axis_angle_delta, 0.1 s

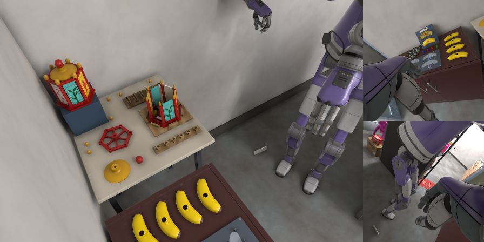R 39 -411 983, 0 0 -100, 4 100 0, 16, tips 15 31 125, 24 62 126, 7 62 125, -10 41 66. L 531 -2 1079, 0 0 -100, -100 0 0, 96, tips 15 12 123, 21 -106 124, 4 -106 125, -13 -107 122. Base. Camera 1117 36 1632, -48 -46 -75, -61 79 -8

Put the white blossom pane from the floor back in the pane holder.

right position: 0.0 0.0 -0.2; rotation: 0.03 0.74 -0.67 0.8; thumb: 0.0 0.0 0.0; index: 0.0 0.0 0.0; middle: 0.0 0.0 0.0; ring: 0.0 0.0 0.0
left position: 0.0 0.0 0.0
base: 0.0 0.0 0.0
